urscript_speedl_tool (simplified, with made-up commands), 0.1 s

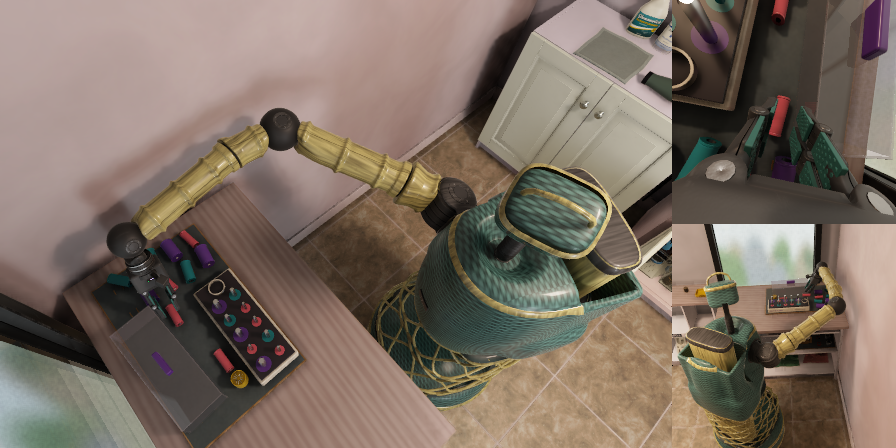R -425 1134 348, 19 90 -40, -79 -10 -60, 28. Base. Camera 1212, 3 88 47, 100 -3 0

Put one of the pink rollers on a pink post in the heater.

speedl(in_tool([-0.006, -0.001, 0.002, 0.00, 0.00, 0.00]), a=5)
rq_move(191)
set_base([0.000, 0.000, 0.00])
